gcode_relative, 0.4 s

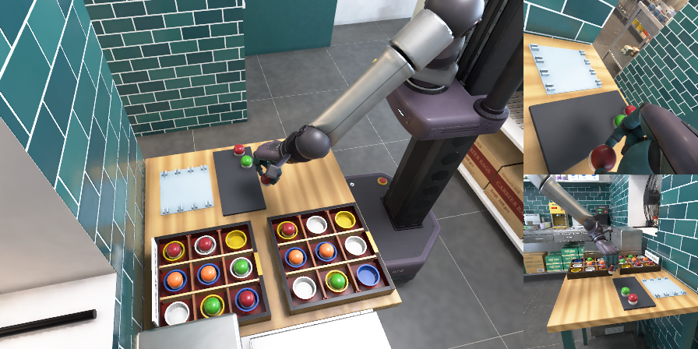R 567 208 91, 3 -3 -100, 63 -77 4, 16, tips 15 23 124, 15 66 126, 6 43 71, -9 40 63, -21 39 57. Base. Camera 660 815 831, -8 -64 -77, -99 13 0

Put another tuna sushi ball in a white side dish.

G91 G1 X-56.1 Y64.7 Z0.1 A-0.1 B-0.1 C4.8 S1.1
